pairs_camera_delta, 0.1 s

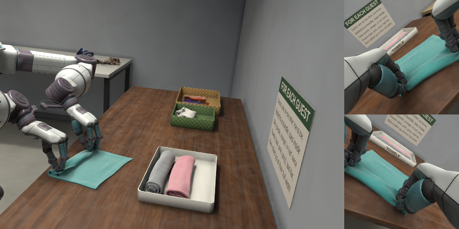R -393 175 1118, 11 96 27, 96 -3 -28, 0, tips 22 45 154, 30 63 155, 6 62 155. L -330 125 1281, 10 96 26, -91 -2 42, 0, tips 22 -49 154, 30 -67 155, 6 -64 153. Base. Camera 1402, 9 -94 -33

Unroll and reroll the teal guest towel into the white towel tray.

R: position x=+5 y=-7 z=+0 rotation rx=+1.4 ry=-1.6 rz=+4.9 grip=+1 thumb thumb_x=+1 thumb_y=+18 thumb_z=-6 index index_x=-1 index_y=-11 index_z=-5 middle middle_x=+1 middle_y=-6 middle_z=-3 | L: position x=+5 y=-7 z=+0 rotation rx=+2.1 ry=-1.6 rz=+5.1 thumb thumb_x=+1 thumb_y=-14 thumb_z=-5 index index_x=-1 index_y=+11 index_z=-4 middle middle_x=+0 middle_y=+2 middle_z=-1 | base forward=+0 left=+0 turn_left=+0.0
